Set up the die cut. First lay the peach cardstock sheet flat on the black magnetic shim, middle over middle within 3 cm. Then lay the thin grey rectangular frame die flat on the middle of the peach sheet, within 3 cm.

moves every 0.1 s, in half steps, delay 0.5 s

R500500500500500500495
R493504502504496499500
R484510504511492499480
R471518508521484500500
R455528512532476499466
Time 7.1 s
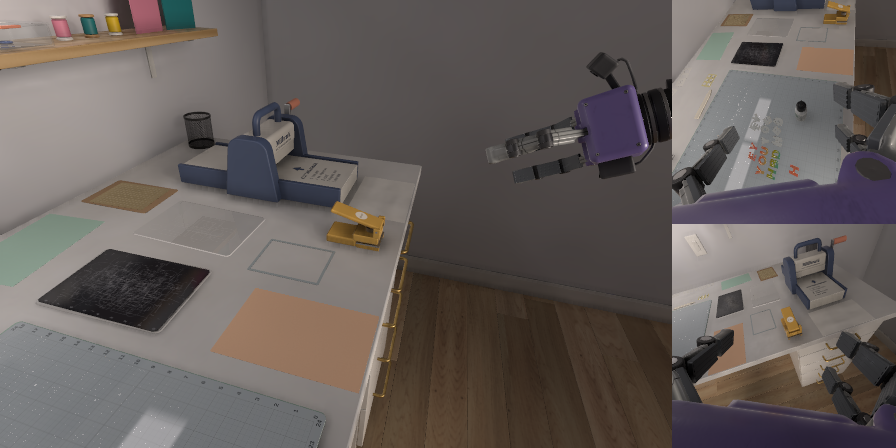C532 R562554381424549542561533572128e677572342 L447557265496567574600496509128e469572160

R444534513540470497500
R439536509545466497480
R439536503547466497500
R439536495546466499476
R441534489544466498500
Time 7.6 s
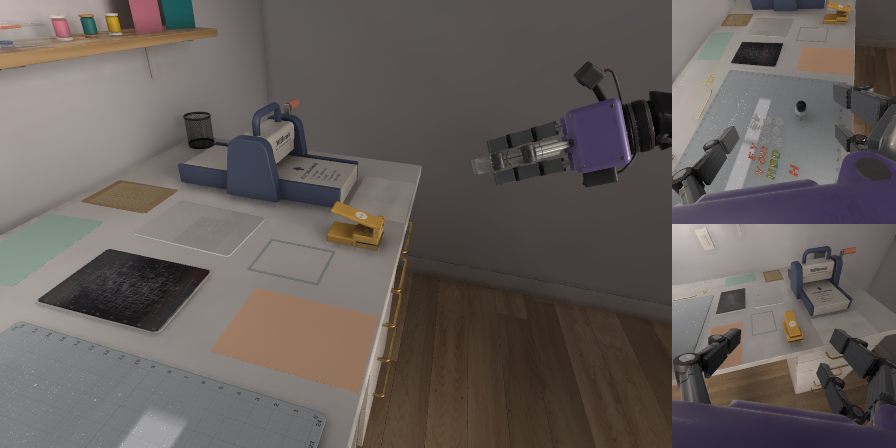C532 R557557382420545540554524581106e676573343 L447557265496567574600496509128e469572160

R442532483545466497477
R442532477545466497500
R443534473545466497484
R447534468545466497500
R448532464545466497495
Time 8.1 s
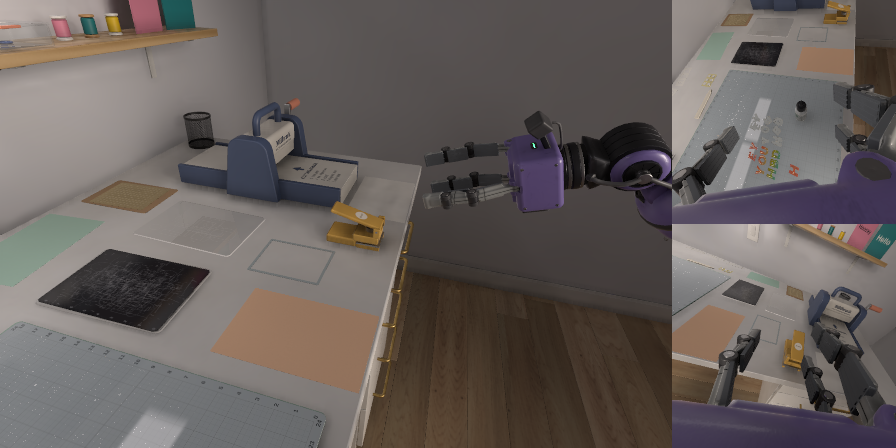C532 R540567383410532529525484595062e671581346 L447557265496567574600496509128e469572160

R450532458545464497500
R452534457545464497500
R455534455545466497500
R458534452545466497500
R460532451545466497500
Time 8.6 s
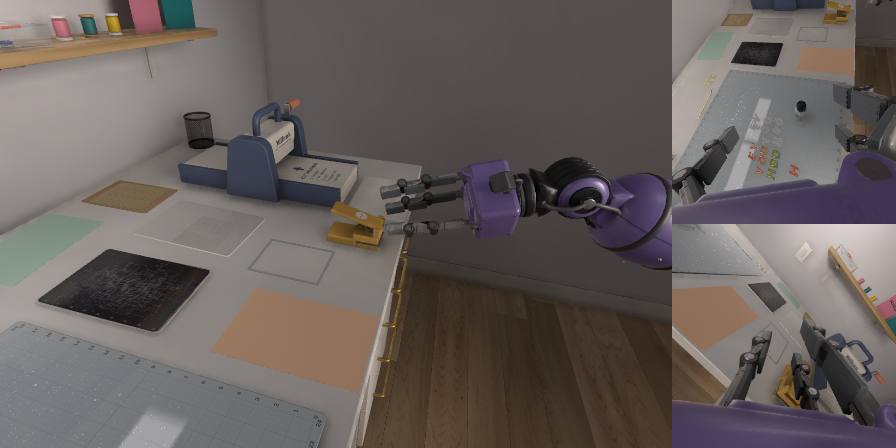C532 R526575376405527513497447585037e662588351 L447557265496567574600496509128e469572160

R460532451545466497500
R462532451545466497500
R464532452545466497500
R467532455538470497500
R470534462532476497500
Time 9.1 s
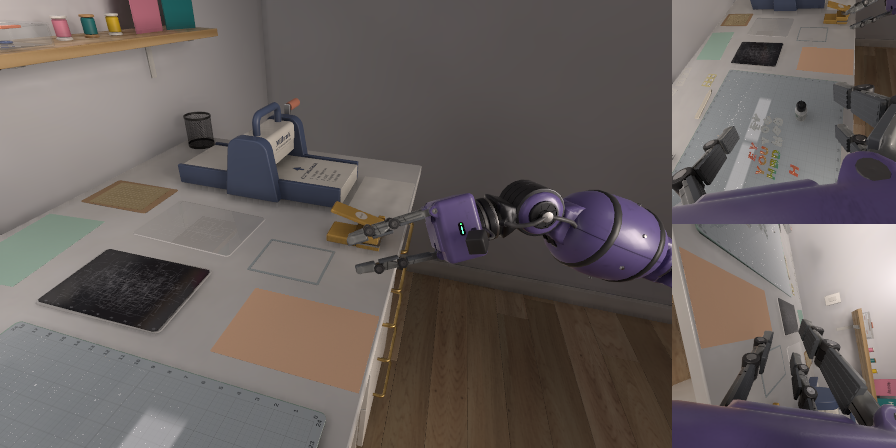C532 R511586363405529491470416545033e651594356 L447557265496567574600496509128e469572160

R476532474521484498500
R485524487509492498500
R493514496
R498504499
hold
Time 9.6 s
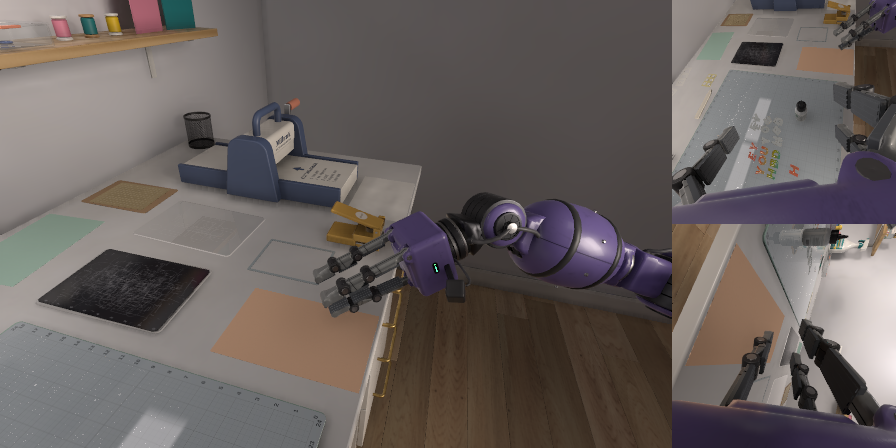C532 R502594351410537476461408501033e637597360 L447557265496567574600496509128e469572160

R500500500
hold
R500504500502500501500
R500508500
R501514498
R501520498
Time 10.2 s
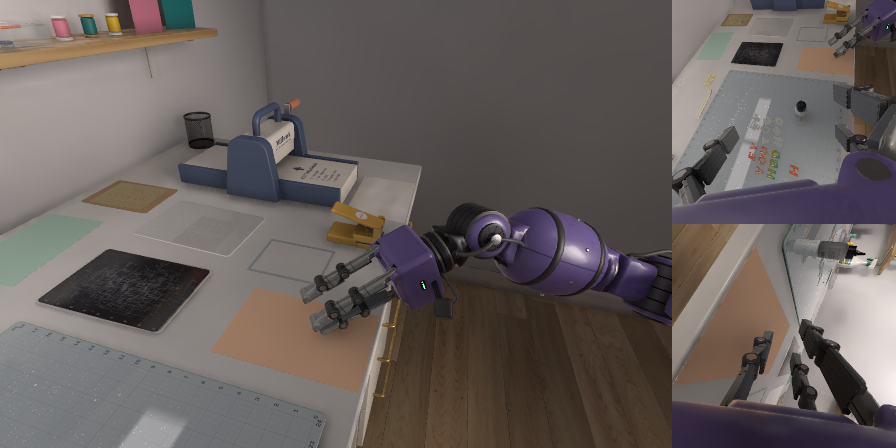C532 R498599347413541473461409488033e633599361 L447557265496567574600496509128e469572160

R507520496
R517516492
R528510490
R539506487
R546502486
R546500486
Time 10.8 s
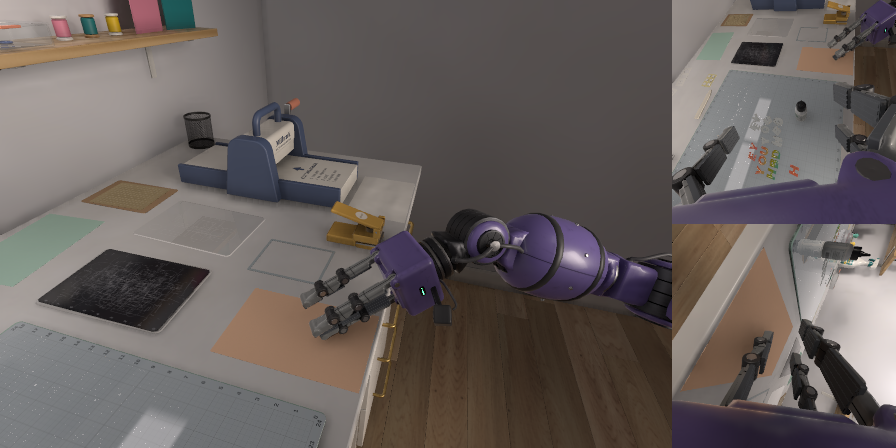C532 R498602347413541474461409488033e633601360 L447557265496567574600496509128e469572160

R539498487
R533494489
R523488492499500502500
R515484498498500506500
R513484498497500510500
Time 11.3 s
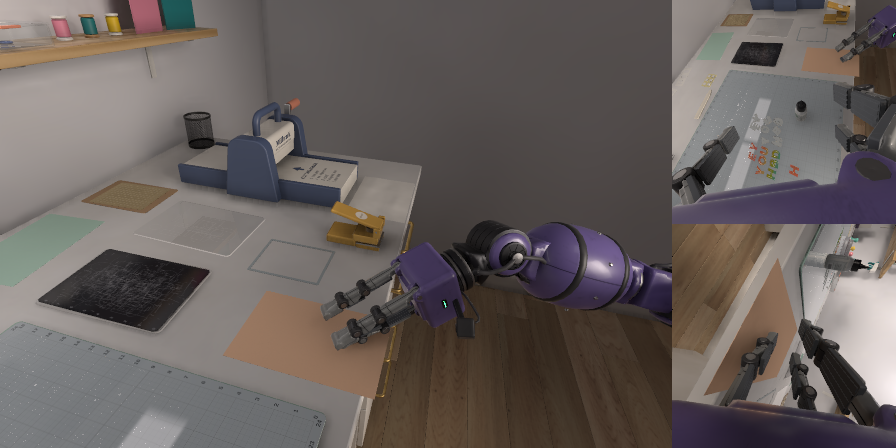C532 R507605344412541474461409488032e643600356 L447557265496567574600496509128e469572160

R513486498497500512500
R511492497497500510500
R504498499
hold
hold
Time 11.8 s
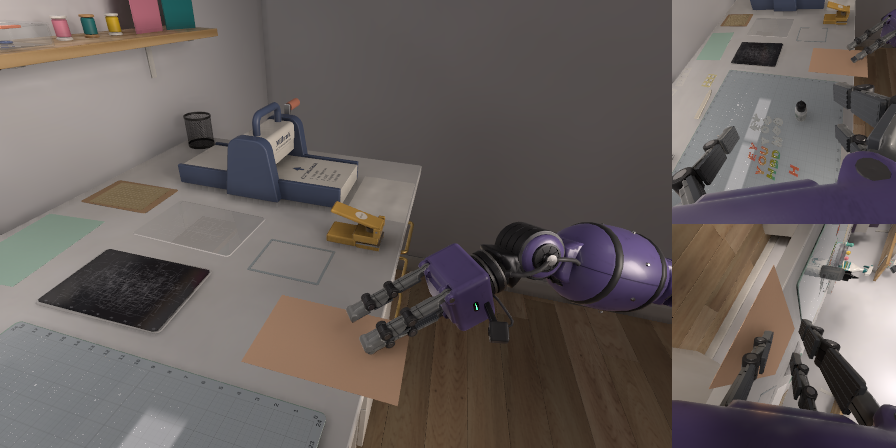C532 R515603341412540474462408488033e652597353 L447557265496567574600496509128e469572160

R502500499
R516500494
R531502488
R549502481499498502500
R561502478496498507500
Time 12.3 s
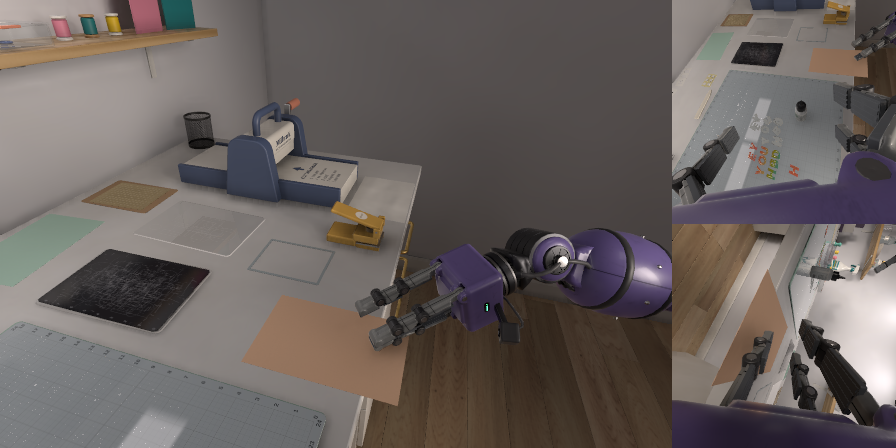C532 R517600341409533473469405490033e655599350 L447557265496567574600496509128e469572160

R553506482494498515500
R538510490493498523500
R526518497492500527500
R518528501490500526500
R510536501493500525500
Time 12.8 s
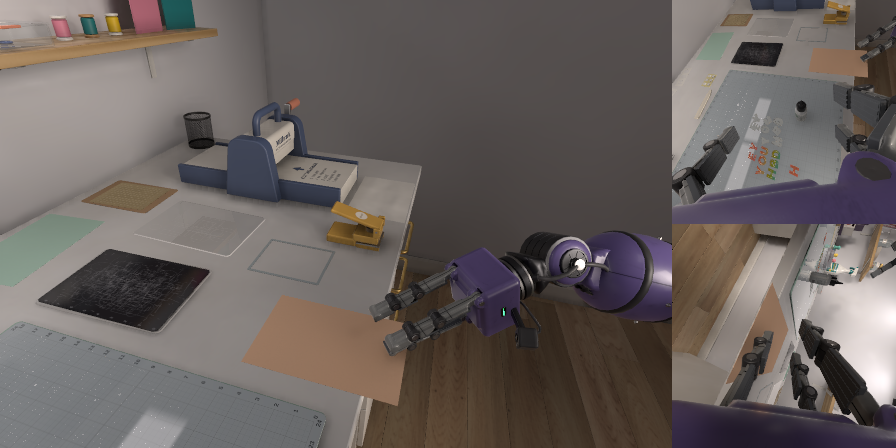C532 R522601339409533473469405490033e662597346 L447557265496567574600496509128e469572160

R501540502494500521500
R488532505496500513500
R477518508498500506500
R470508510
R467502511e477502529
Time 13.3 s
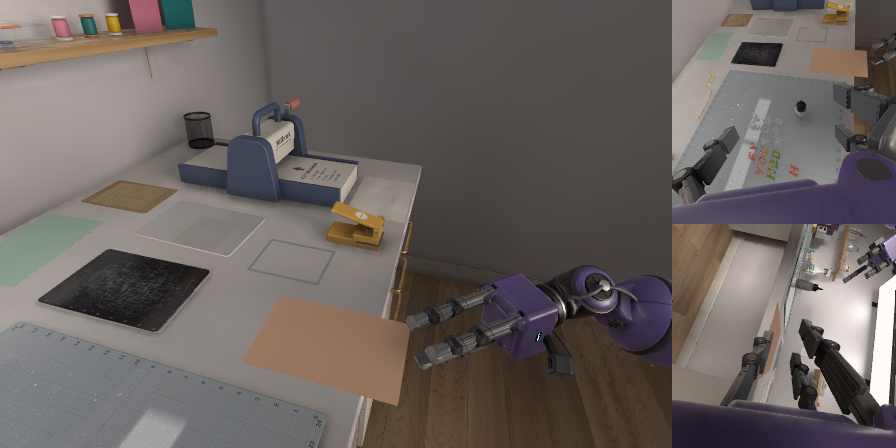C532 R534604336405514471486401496033e671613325 L447557265496567574600496509128e469572160

R466500511e476500531
R468500509e476502526
R477500508
R486500506
R493500504
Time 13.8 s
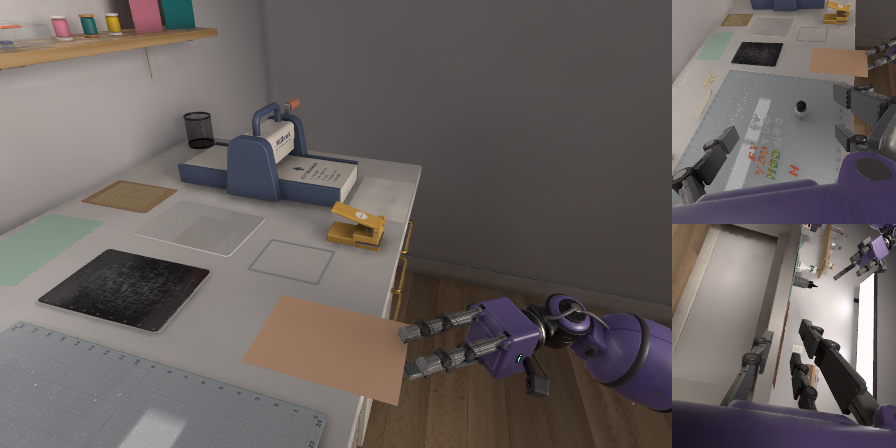C532 R531611338404500470501400500033e663626317 L447557265496567574600496509128e469572160

hold
hold
R501500498500500500467
hold
hold
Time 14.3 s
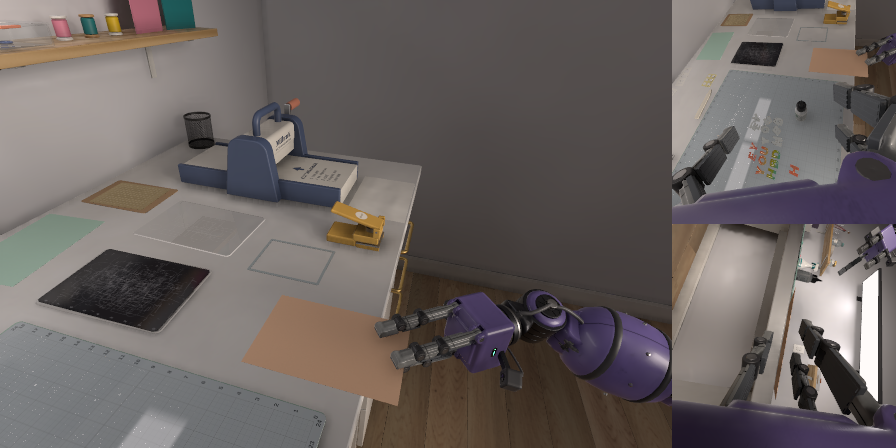C532 R523611340405500470500400500033e657626323 L447557265496567574600496509128e469572160

hold
hold
hold
hold
R498490501
R493480504
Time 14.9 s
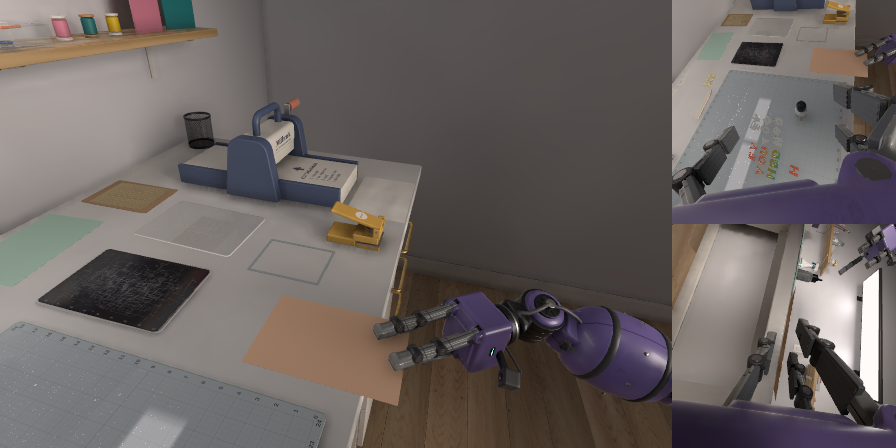C532 R523611340405500470500400500016e657626323 L447557265496567574600496509128e469572160

R482472505
R475470507
R482480505
R495492503
hold
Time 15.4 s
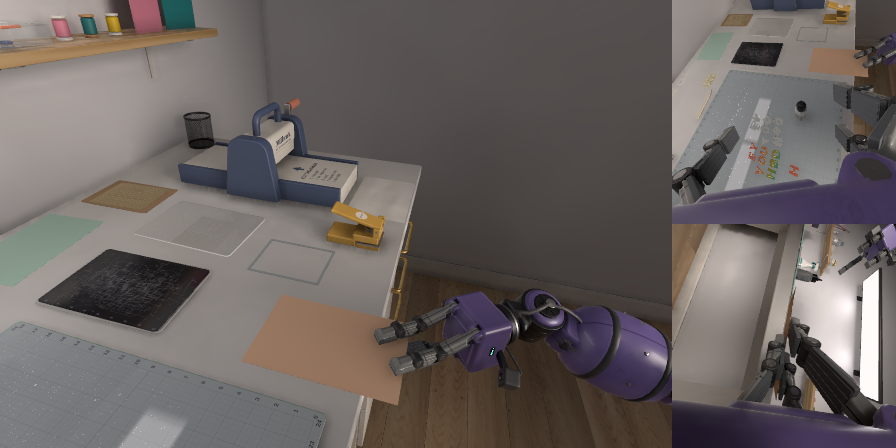C532 R523611340404500470500400500000e657626323 L447557265496567574600496509128e469572160

hold
R486494504499500498500
R467484511497500491500
R444472519494500484500
R425464528494502479500
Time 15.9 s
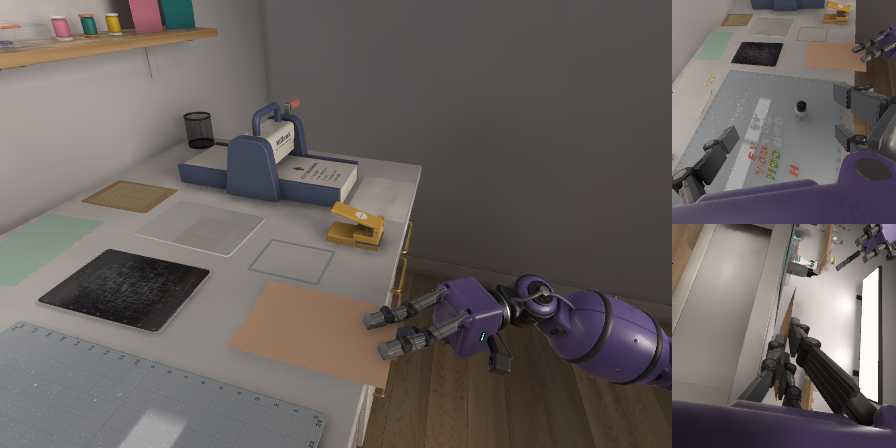C532 R519605341405500470500400500000e654624329 L447557265496567574600496509128e469572160

R411460532494502477500
R407462533496500478500
R404472536497500482500
R399484537497502489500
R398492537498502493500
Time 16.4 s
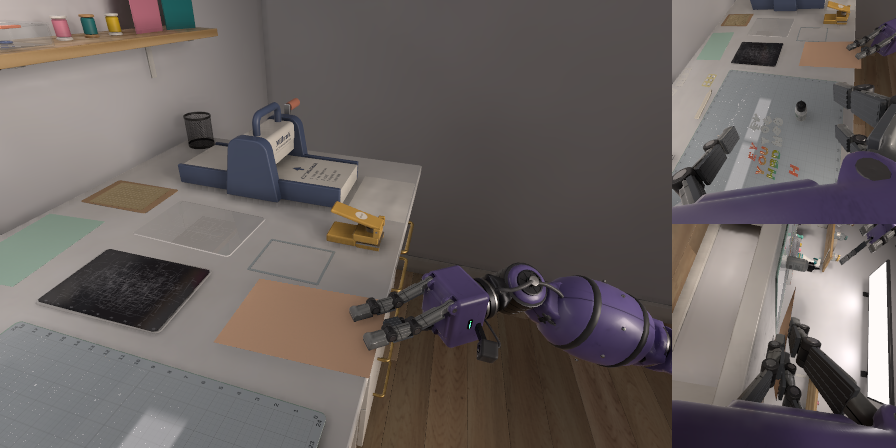C532 R514603343405504470495400502000e649619339 L447557265496567574600496509128e469572160

R396498536
R396500536499500498500
R395500538499502498500
R396502536499502496500
R396502536
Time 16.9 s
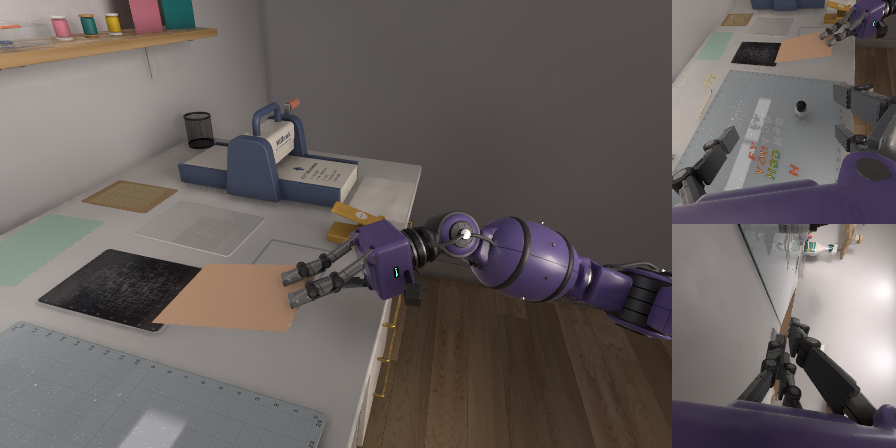C532 R488593352407519469478403506000e623604360 L447557265496567574600497509128e469572160

R402502534501502496500
R417506528
R440514520501502498500
R461518513
R479516508
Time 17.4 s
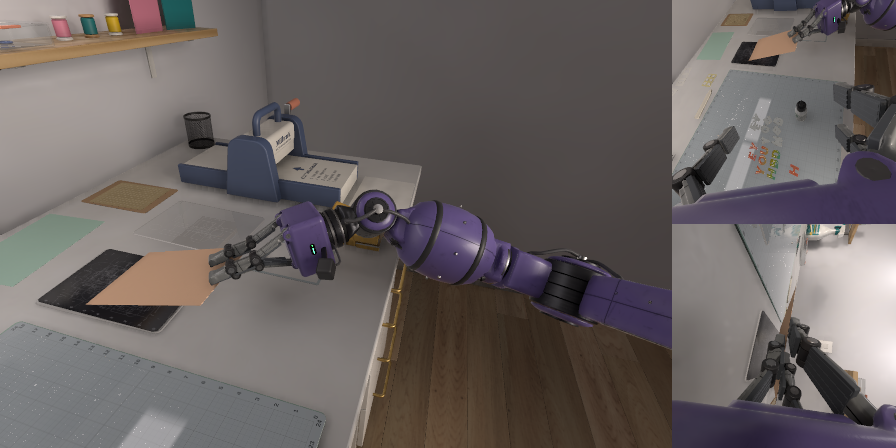C532 R456593363408522468474404508000e592600362 L447557265495567574600497509128e469572160

R491512503500502500514
R496508501
hold
hold
hold
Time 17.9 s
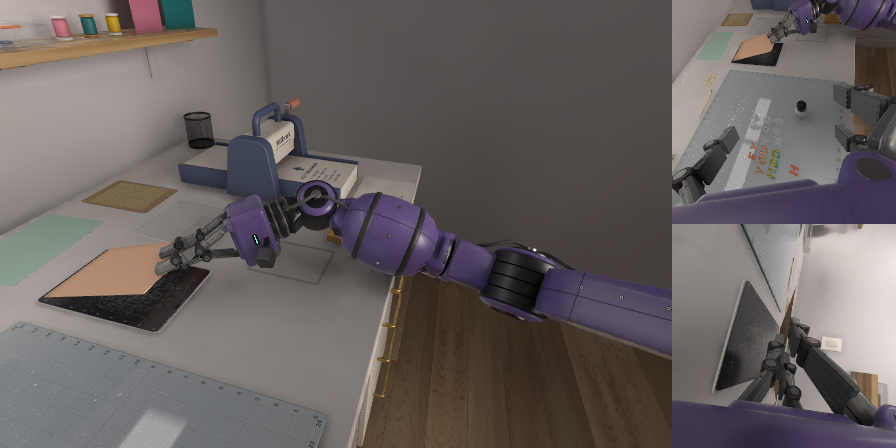C532 R437594369408524468472404508000e570594357 L447557265496567574600496509128e469572160

hold
R502500501499500498500
R504508501495500488500
R506514502494500479500
R508522500492500471500
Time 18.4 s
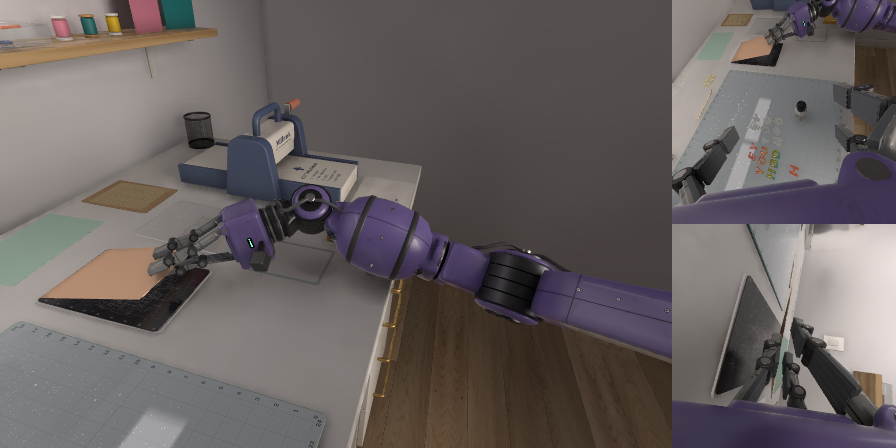C532 R435596370408524469472404508018e568594356 L447557265496567574600496509128e469572160

R513524498489500466500
R523518494493500475500
R532508491497500489500
R539504489499498496500
R539498489
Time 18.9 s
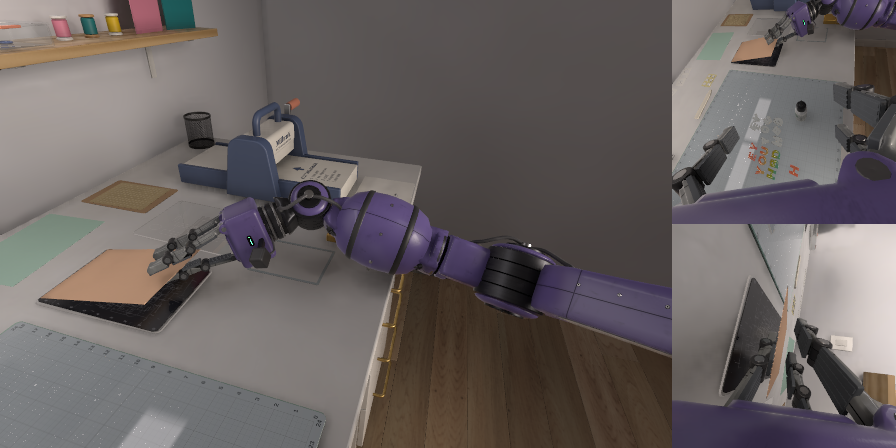C532 R436598370410531468464407511020e568591358 L447557265496567574600496509128e469572160

R539490489499500498500
R539482489
R534476489499498496500
R526478491
R512484495499498498500
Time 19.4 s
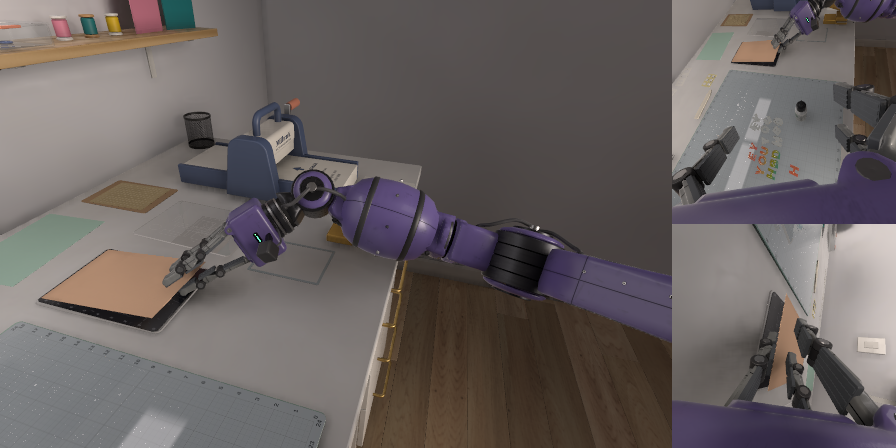C532 R443602368417545466448416516020e572587361 L447557265496567574600496509128e469572160

hold
R499500502
hold
R500500500500502500504
R503498505497508497500
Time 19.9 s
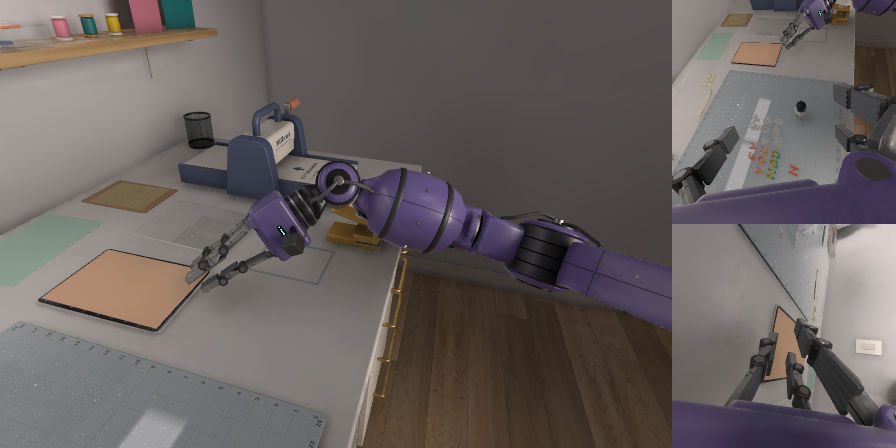C532 R452598366418547466446417516020e582586366 L448557265496567574600496509128e469572160

R505496512494514492515
R506490521489524486500
R508488529485534479522
R511488533484540477500
R513490533482544476516
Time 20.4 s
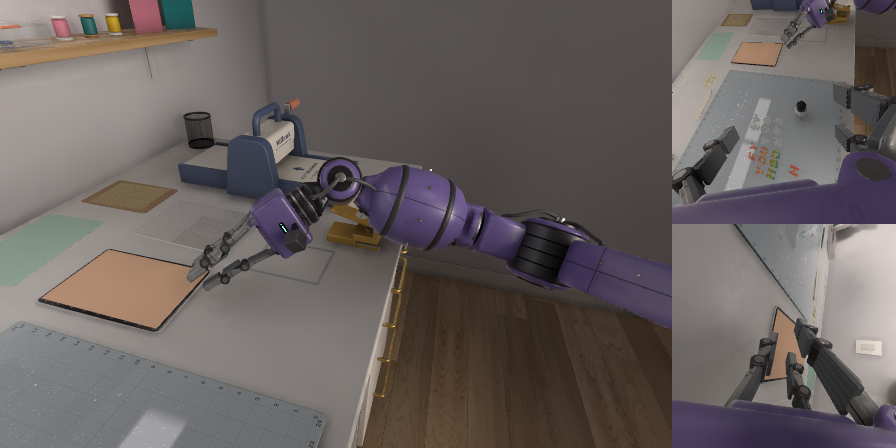C532 R453597365419547466445418517020e583586366 L447557265496567574600496509128e469572160

R515494534482544476500
R517496534482544476516
R520498533482544476500
R520498531482544476513
R521500529482544476500
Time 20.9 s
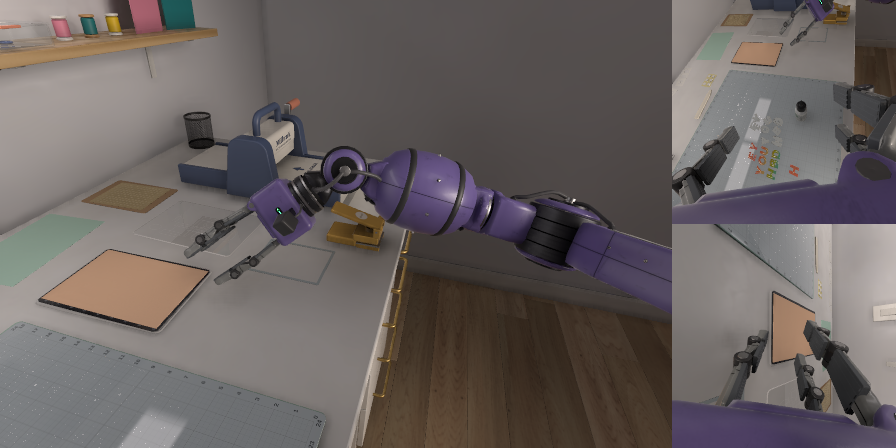C532 R455594372420557482441430540047e585577369 L447557265496567574600496509128e469572160

R521504527483542474505
R521506527483542474500
R524508524482544476500
R525510522482544476500
R525510522482542476500
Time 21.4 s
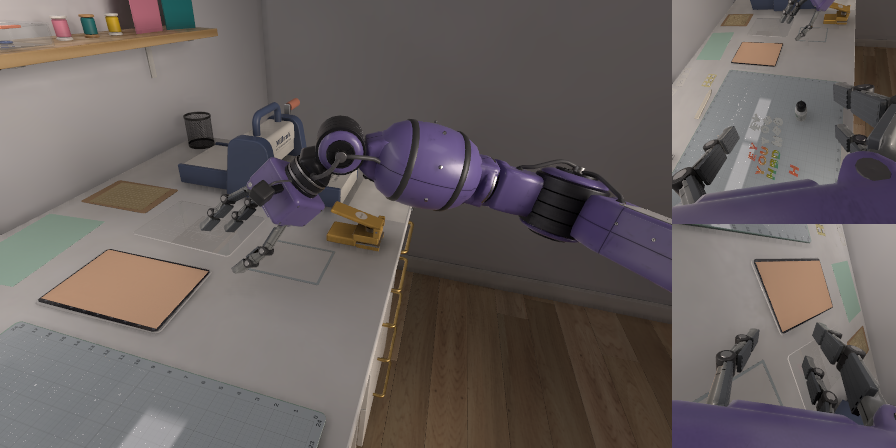C532 R460593381432573503453453574078e584566371 L447557265496567574600496509128e469572160

R525512520483542474500
R526514518483544474500
R526516518484544477500
R525518516484540477500
R522522511485534479500
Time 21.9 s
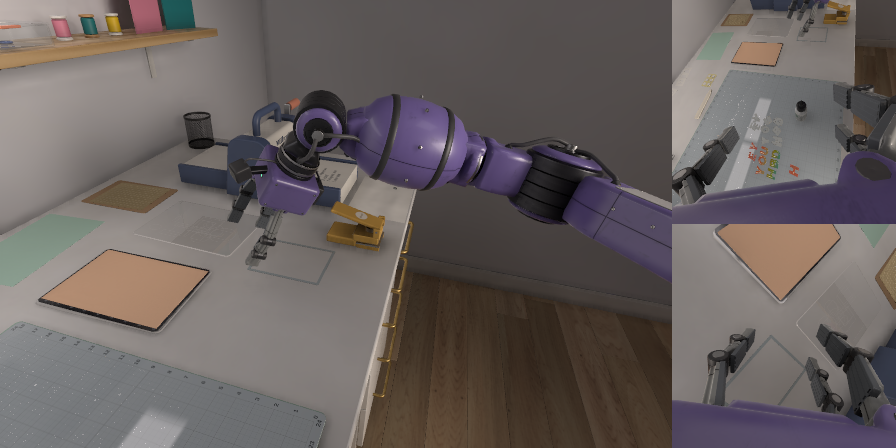C532 R466595388454588513481477595083e576558369 L447557265496567574600496509128e469572160

R519524506491526483500
R513522504495514490500
R506516502
R502510499501500498500
hold
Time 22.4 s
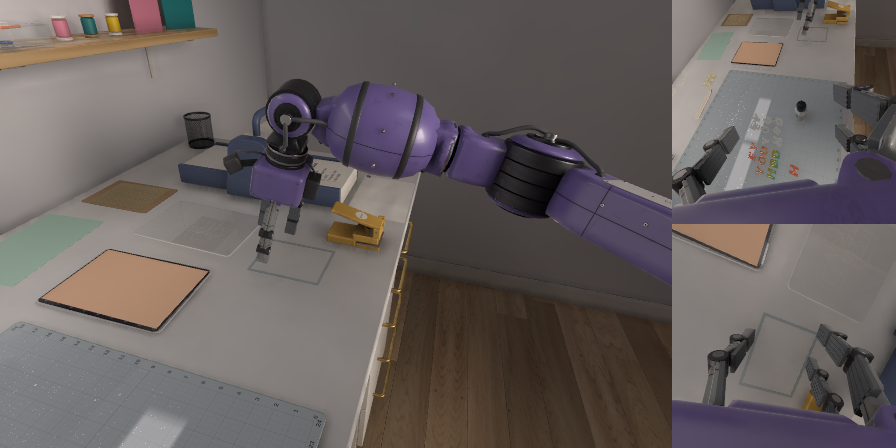C532 R473599393479597510515493599083e565553364 L447557265496567574600496509128e469572160

R500500500500500500500
hold
hold
hold
R498502499
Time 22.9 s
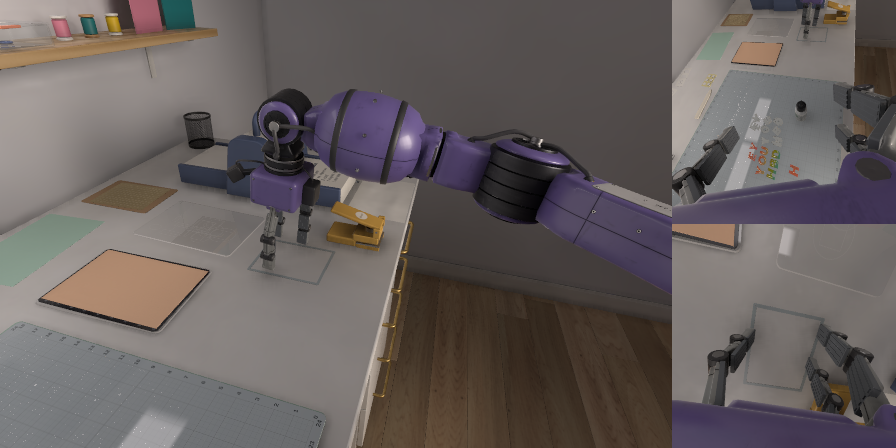C532 R477604394491599506530497595083e561554362 L447557265496567574600496509128e469572160

R498506499
R498510501
R499512502
R500512500
R500512500
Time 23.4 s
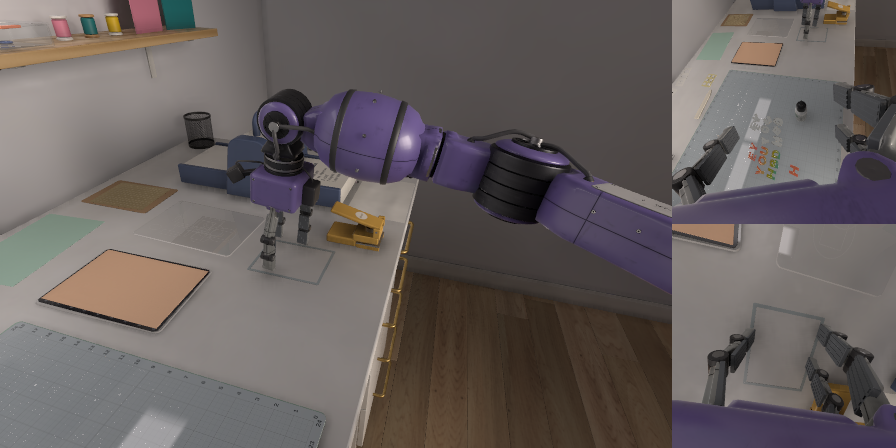C532 R477604394491599506530497595083e561554362 L447557265496567574600496509128e469572160

R500512500
R500500500
hold
hold
hold
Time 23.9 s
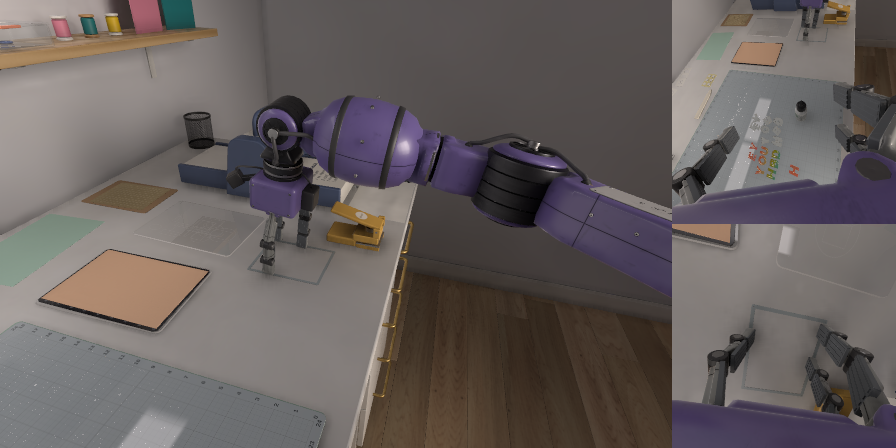C532 R476607395491599506530497595083e560555361 L447557265496567574600496509128e469572160

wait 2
R504502501
R508504500499500498500
R523508494494500492500
R539510489491500487500
R557508483493500490500
R573508478494500492500
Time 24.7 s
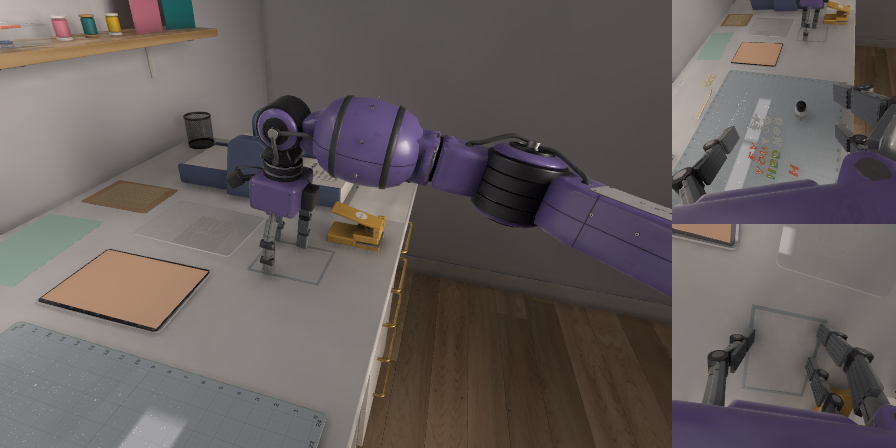C532 R476607394491599506530497595083e560555361 L447557265496567574600496509128e469572160

R582506476
R583506474
R582506476
R583506474
R578506475
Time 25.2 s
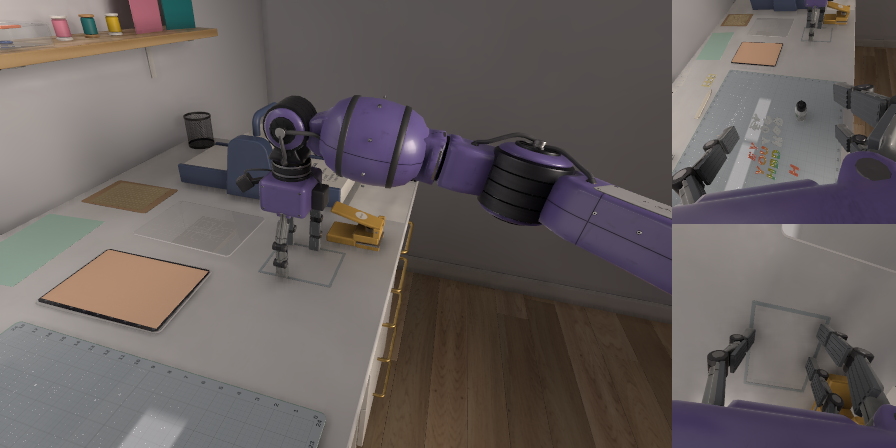C532 R484607392498600501530499595083e565555364 L447557265496567574600496509128e469572160

R569506479
R548506485
R527506493
R511506497
hold
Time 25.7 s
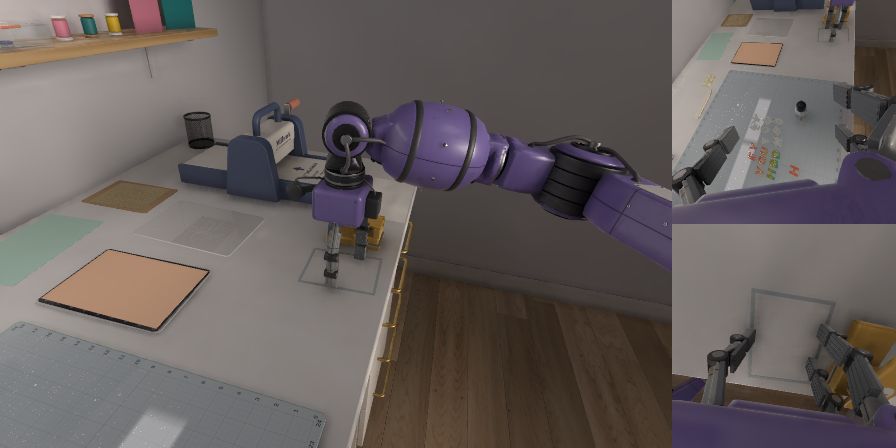C532 R507607385499600500530500595083e590558373 L447557265496567574600496509128e469573160

hold
hold
R506508500
R511510497
R516508496
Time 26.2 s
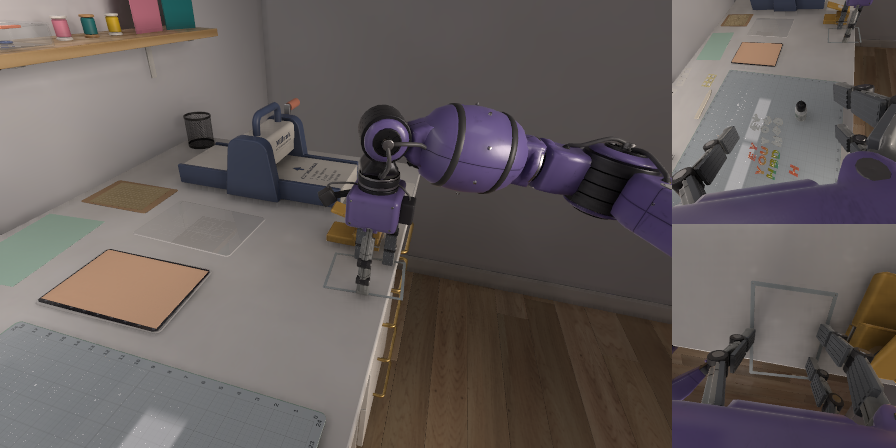C532 R517607382499600500530500595083e601559374 L447557265496567574600496509128e469572160

R518502495
R513492498500502500500
R508482500497506503490
R511472499491516516492
R520470497486526527481
R525472499482532532500
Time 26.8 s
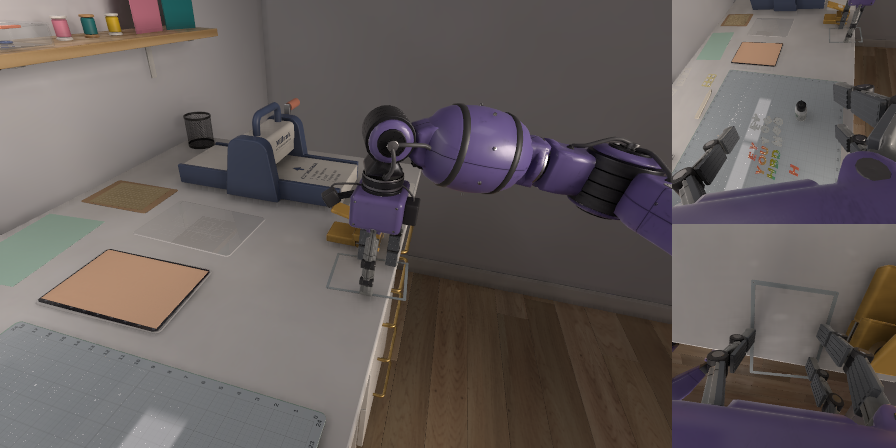C532 R519607381499600500530500595083e603559374 L447557265496567574600496509128e469572160

R527474500481536536471
R528480498481538536500
R528482496481536536483
R526486495479536537500
R526490495479536537489
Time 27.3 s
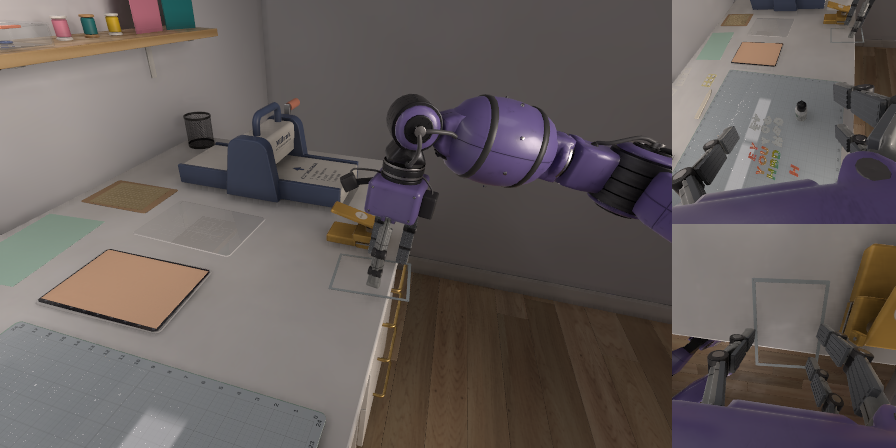C532 R523602380488599495541510591083e613559374 L447557265496567574600496509128e469572160

R526494495481536536500
R526496495481536536496
R526498495480536538500
R527502493480538538500e580462440
R525506493481538536500e571450442
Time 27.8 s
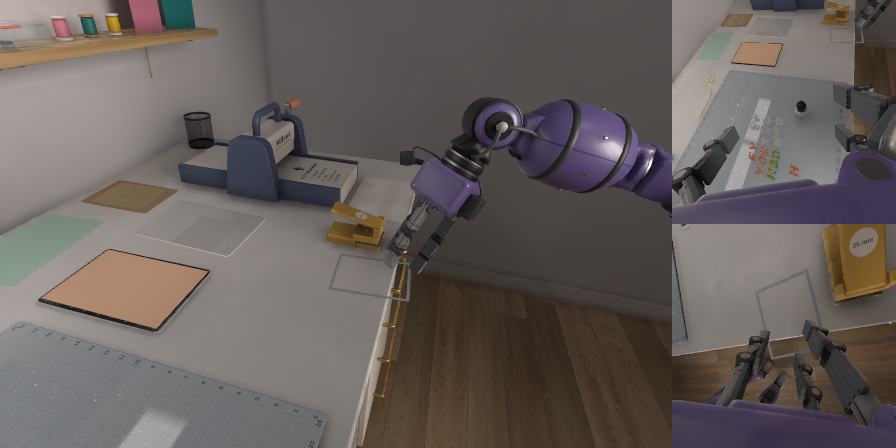C532 R531597380452587488560542568044e641562368 L447557265496567574600496509128e469573160

R523508492481536536500
R523512492480536538500
R521514492480536538500
R519518491481534536500
R519522493484532533500
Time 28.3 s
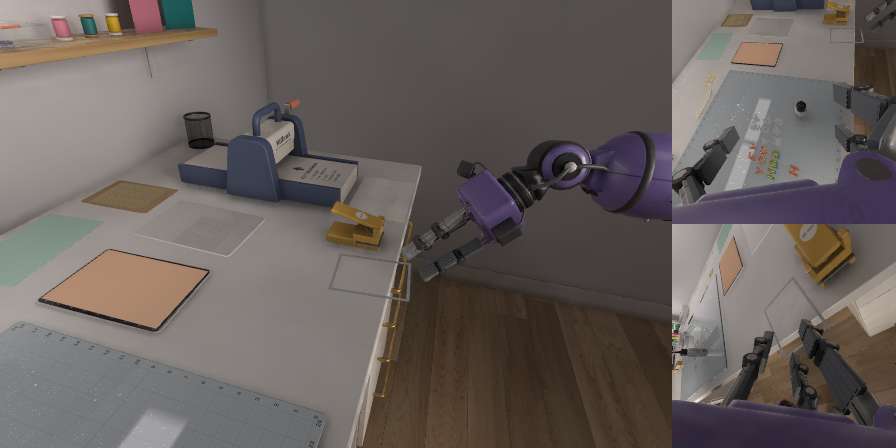C532 R538596378422563498558574535032e667557353 L447557265496567574600496509128e469573160

R514528496489524522500
R507530498494512513500
R502518501496504505500
hold
hold
